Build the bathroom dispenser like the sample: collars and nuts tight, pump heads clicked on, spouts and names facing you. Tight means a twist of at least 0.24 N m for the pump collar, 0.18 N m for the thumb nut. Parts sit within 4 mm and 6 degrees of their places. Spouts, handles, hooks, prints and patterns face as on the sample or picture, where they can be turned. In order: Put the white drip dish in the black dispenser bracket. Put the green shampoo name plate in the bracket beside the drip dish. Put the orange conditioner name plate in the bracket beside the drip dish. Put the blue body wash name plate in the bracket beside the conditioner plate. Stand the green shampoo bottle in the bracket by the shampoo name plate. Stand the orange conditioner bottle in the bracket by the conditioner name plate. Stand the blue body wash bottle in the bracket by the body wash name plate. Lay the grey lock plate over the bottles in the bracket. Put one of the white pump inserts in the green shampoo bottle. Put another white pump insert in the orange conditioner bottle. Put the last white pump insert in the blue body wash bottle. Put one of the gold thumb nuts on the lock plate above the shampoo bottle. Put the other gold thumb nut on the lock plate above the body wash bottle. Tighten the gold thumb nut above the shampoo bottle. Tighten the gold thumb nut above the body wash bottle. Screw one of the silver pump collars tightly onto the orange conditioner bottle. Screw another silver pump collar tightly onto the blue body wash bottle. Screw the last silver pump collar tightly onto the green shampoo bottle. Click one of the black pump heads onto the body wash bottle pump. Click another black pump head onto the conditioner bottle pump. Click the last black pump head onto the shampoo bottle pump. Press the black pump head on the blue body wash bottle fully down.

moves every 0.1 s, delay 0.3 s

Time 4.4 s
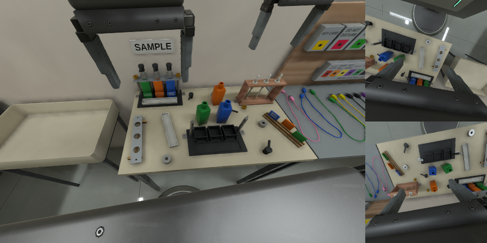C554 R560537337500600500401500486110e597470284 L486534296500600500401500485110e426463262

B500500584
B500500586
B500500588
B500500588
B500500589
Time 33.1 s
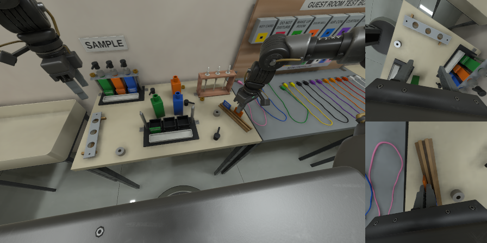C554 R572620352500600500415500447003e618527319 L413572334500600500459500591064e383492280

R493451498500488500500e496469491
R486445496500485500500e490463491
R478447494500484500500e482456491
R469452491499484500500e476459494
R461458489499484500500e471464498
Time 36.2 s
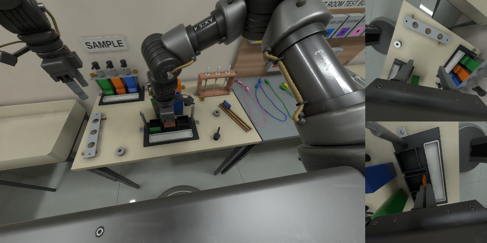C554 R485611327500600500515500401003e540513330 L413573334500600500459500591064e383492280

R500507500
R500506500
R500507500
R500506500
R500506500
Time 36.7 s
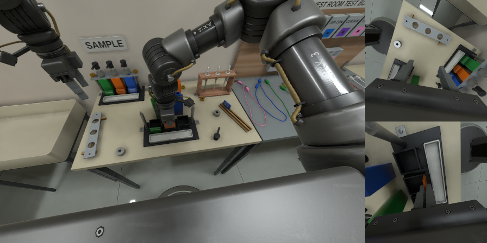C554 R485613327500600500515500401003e540515330 L413573334500600500459500591064e383492280

R500506500
R500507500
R500507500
R500506500
R500506500
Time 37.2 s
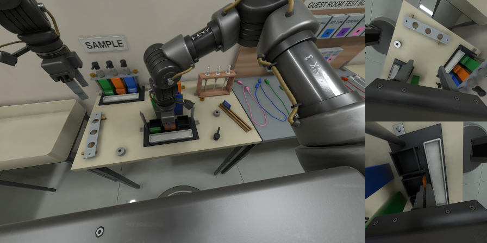C554 R485617327500600500515500401003e539517331 L413573334500600500459500591064e383492280

R500506500
hold
hold
hold
R500500500500500500510
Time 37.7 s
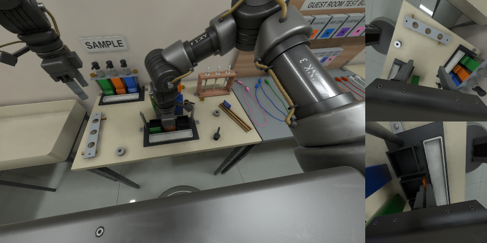C554 R485620327500600500515500401003e539520332 L413573334500600500459500591064e383492280

hold
hold
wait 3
R501488500500501500500
R501475500500503500500e506480494
R503458501500509500500e512469491
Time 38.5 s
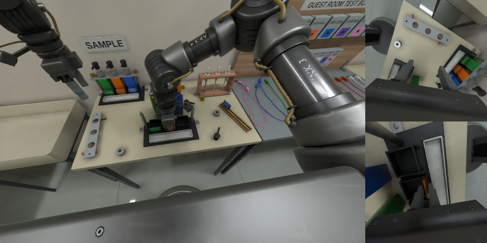C554 R485620327500600500515500401013e539520332 L413573334500600500459500591064e383492280

R507449503500514500500e518466489
R516444507500518500500e527465489
R525448512500519500503e535468490
R536458518499519500500e542475493
R545471523499519500500e547484496
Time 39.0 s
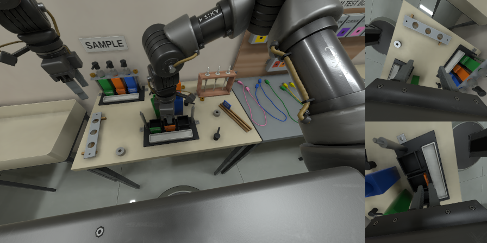C554 R487603328500600500502500400013e543510329 L413573334500600500459500591064e383492280

R553485526500519500500
R555497527500519500500
R556506527500519500500
R555511527500519499500
R554516526500519499503e542513500
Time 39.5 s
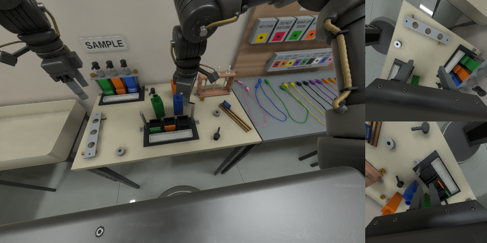C554 R506588337500600500471500404016e563500326 L413573334500600500459500591064e383492280

R554518527500519499500e540515499
R553520526500519500500e539516498
R553521527500519500500e536518498
R552523526500520500500e534519497
R550525525500519500500
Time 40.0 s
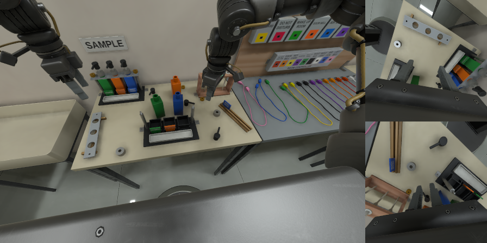C554 R532594350500600500443500418019e585506327 L413573334500600500459500591064e383492280

R545527522500518499500
R538527518501515499503
R524525512501511499500
R512520506501507500500
R503512502
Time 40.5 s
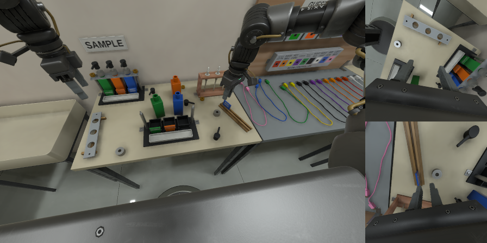C554 R555606362500600499420499439019e600515326 L413572334500600500459500591064e383492280

hold
hold
hold
hold
hold
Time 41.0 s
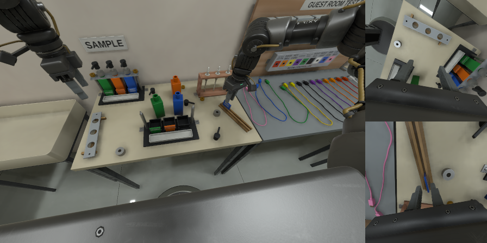C554 R560613364500600500416500446022e604521326 L413572334500600500459500591064e383492280

R499507500
R498515500
R498519500
R499517500e497507504
R500510500
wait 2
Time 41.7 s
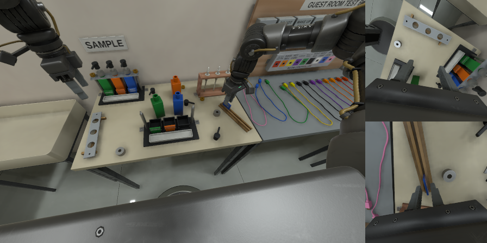C554 R560617364500600500416500446022e603524328 L413572334500600500459500591064e383492280

R501499500500500500477
hold
R500500500
hold
hold
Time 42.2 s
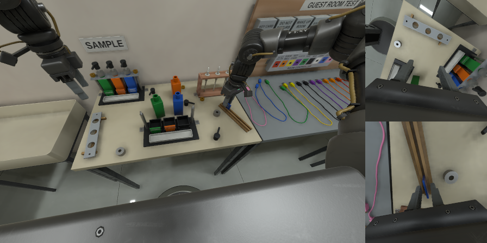C554 R560620364500600500416500446022e603525328 L413573334500600500459500591064e383492280

hold
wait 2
R500490500500499500500
R499478499500497500500
R492464495500491500500
R484456490500486500500
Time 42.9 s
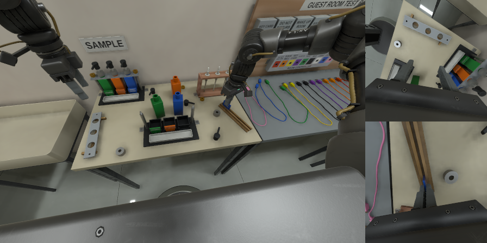C554 R560620364500600500416500446003e603525328 L413573334500600500459500591064e383492280

R474454484500482500500
R467458480499481500500e481468494
R461464477499481500500
R459468476500481500500
R457471474500480500500
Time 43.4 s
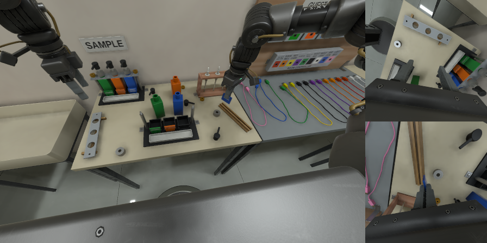C554 R553602360500600501428500431003e601515325 L413573334500600500459500591064e383492280

R455473472500480500500
R454476472499481500500
R453479472500481500500e465480497
R452486471500481500500e462483497
R452494471500481500500e461488499
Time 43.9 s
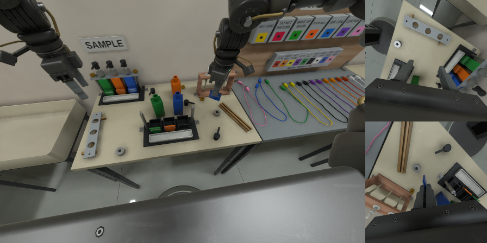C554 R533587348500600500453500412003e589503324 L413572334500600500459500591064e383492280

R454509472499480500500e460500505
R458523475499480501500e461509510
R467539481499481501500
R477547487500482501500
R487549492500483500500
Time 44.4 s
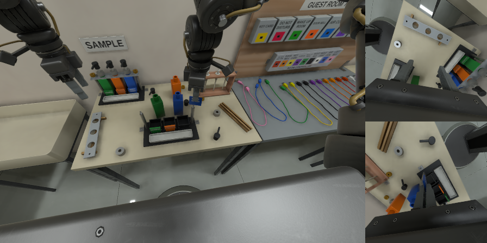C554 R511585335501600500484500401003e571496324 L413572334500600500459500591064e383492280

R494544496500485501500
R498534498500489500500
R500524499501493500500
R500512500
hold
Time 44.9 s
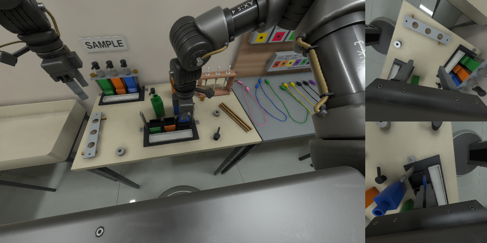C554 R502606329500600499512499401003e558509331 L413573334500600500459500591064e383492280

hold
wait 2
R500500500
R500503500
R500505500
R501506500e499503501
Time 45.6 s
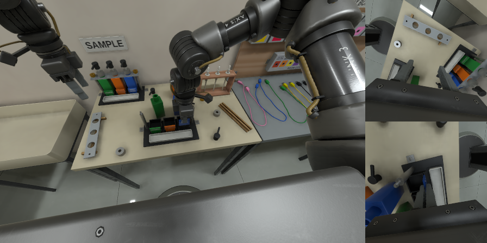C554 R502611329500600500516500401003e557513333 L413573334500600500459500591064e383492280

R500506500e500502501
R500506500e499503501
R500507500e500504502
R501507500e499504502
R500507500e499504502
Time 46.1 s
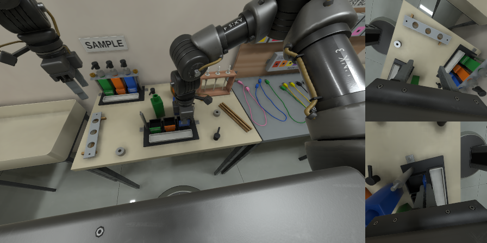C554 R502613329500600500516500401003e556514333 L413572334500600500459500591064e383492280

R500506500e499504502
R500506500e498504501
R500506500
R500507500
R500506500
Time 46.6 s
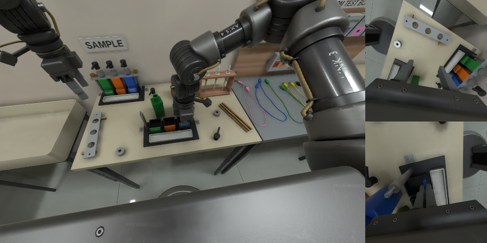C554 R502616329500600500516500401003e555516334 L413573334500600500459500591064e383492280

R500506500
R500504499
hold
hold
hold
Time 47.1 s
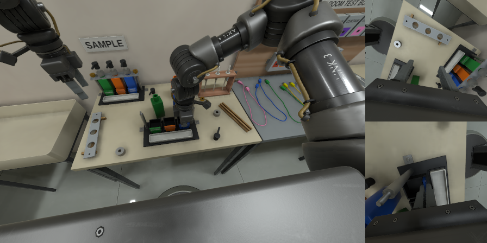C554 R502619329500600500516500401003e555518334 L413572334500600500459500591064e383492280

R500500500499500500510
hold
hold
hold
hold
hold
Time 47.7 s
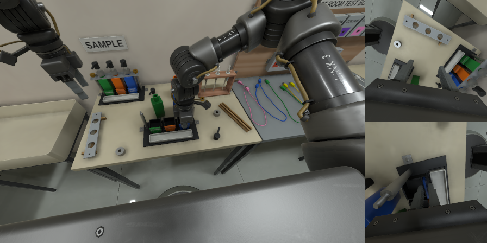C554 R502619329500600499516499401013e555519335 L413572334500600500459500591064e383492280

R500489500
R501477501501500500507
R501462502501499500500
R501452502500498500513 L502499500
R503445506500498500500e514461482 L510499503
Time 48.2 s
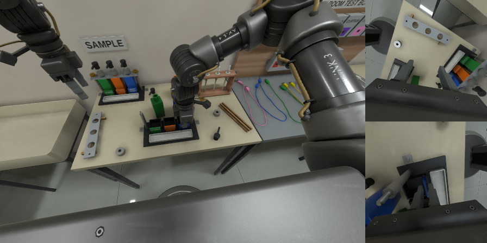C554 R502617329500600499516499401013e555518334 L413572334500600500459500591064e383492280

R504444511500498500508e514462480 L522500507
R507445518500498500500e515465480 L538503513
R510449524499497500507e513472482 L549506517
R513455533e511477485 L556509520
R516463540500498500507e507483488 L557511521
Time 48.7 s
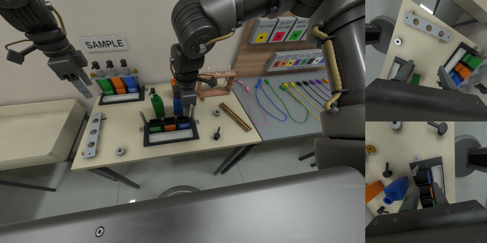C554 R503594333500600500518500402035e561503328 L418572336500600500459500591064e386491282

R518472547500498500500e502489493 L558512521
R520482551500497500507e497496497 L557513520
R520489553500497500500e492501500 L557515520
R521492553501498500506 L555518519
R519494549501498500500 L548521517
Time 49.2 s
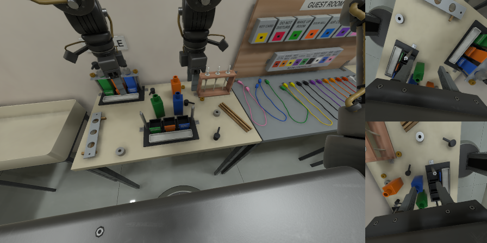C554 R510575350500600499522499402056e565493321 L444577345500600500459500591064e404493296

R517497543501498499500 L539524514
R512500533 L524524509
R507502522 L512521504
R503502511 L503512500
R501501503501500500503
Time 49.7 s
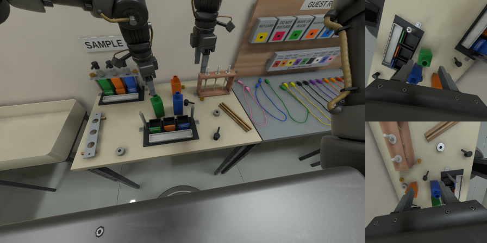C554 R519572373500600499526499403062e559494322 L467587353500600500459500591064e425501306

L500500499
hold
hold
hold
hold
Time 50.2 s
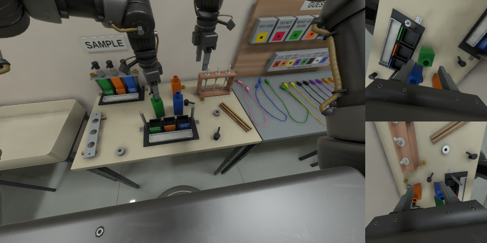C554 R520572377500600500526500403065e556496323 L469591354500600500459500591064e427504309

hold
hold
L500507500500499500500
L500514499500498500500
L500522499e498510505
L500523500
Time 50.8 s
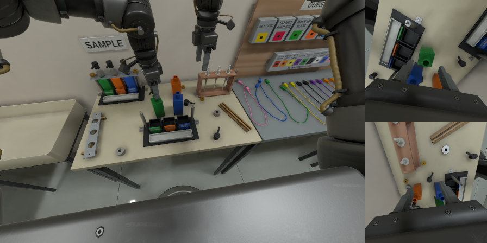C554 R520572377500600500526500403065e556496323 L469591354500600500459500591064e427505309

R500500500 L500525500
L500524500
L500521500
L499516500
L500508499
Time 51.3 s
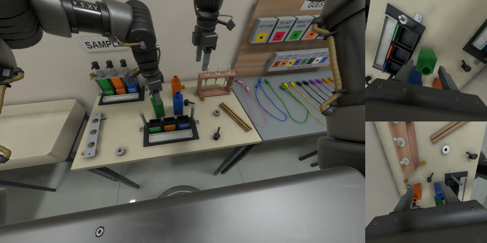C554 R520572377500600500526500403065e556496323 L469601354500600500457500590064e427510312

L500503499
hold
L500500500500500500480
hold
hold
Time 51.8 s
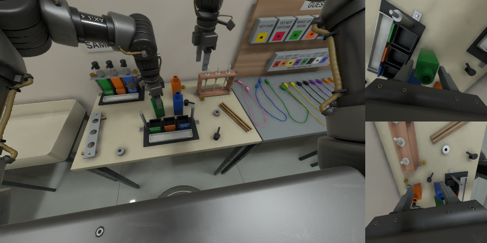C554 R520573377500600500526500403065e556496323 L469607353500600500457500590064e426514314

hold
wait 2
L500490500500501500500
L500480498500503500500
L499466493500507500500
L499461485500511500500
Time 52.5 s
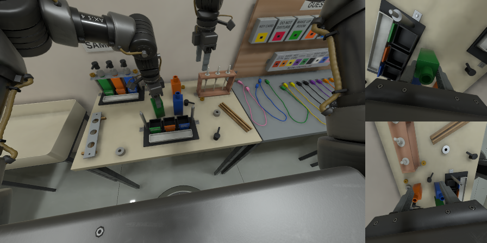C554 R520573377500600500526500403065e556496323 L469607353500600500457500590047e426514314

L497467471500513500500e486469482
L496481459500514500500
L496496455500513500500
L497504461500511500500
L498511474499507500500
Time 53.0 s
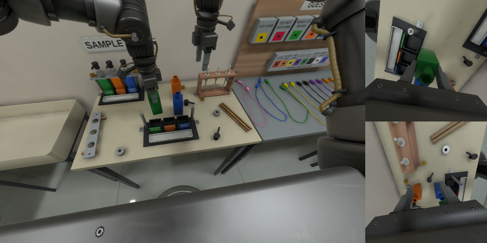C554 R520573377500600500526500403065e556497323 L468593346500600500471500596047e424504308

L499512486499504500500
L500509495
hold
hold
hold
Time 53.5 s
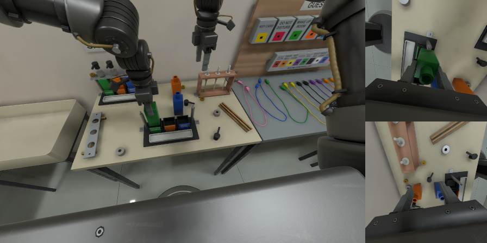C554 R520573377500600500526500403065e556497323 L467595333500600500484500599047e416501305

hold
L500502500
L500505499
L500507499
L500507500
L500506500
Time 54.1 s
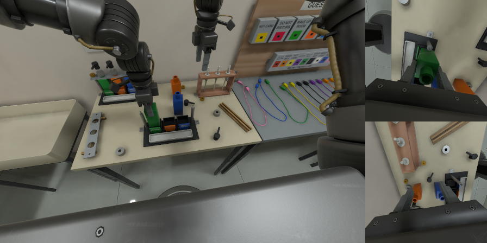C554 R520573377500600500526500403065e556496323 L467596332500600500484500599047e416502306

L500506500
L500506499
L500507500
L500506500
L500506500
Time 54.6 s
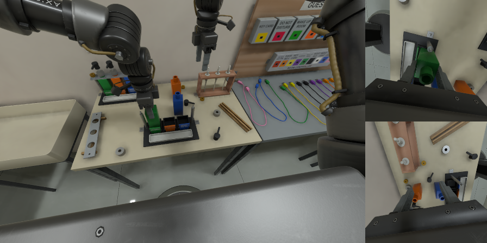C554 R520573377500600500526500403065e556496323 L467599332500600500484500599047e416504307

L500506500
L500507499
L500506500
L500506500
L500505500
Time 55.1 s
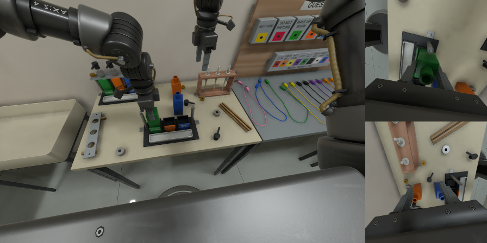C554 R520573377500600500526500403065e556496323 L467603332500600500484500599047e416506308

Le501499500
L500501500
hold
hold
L500500500500500500508
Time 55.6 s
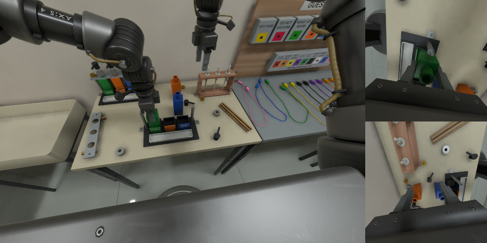C554 R520573377500600500526500403065e556497323 L467605332500600500484500599047e416508309

hold
hold
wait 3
L500490499
L499479499500501500500
L496466499500507500500
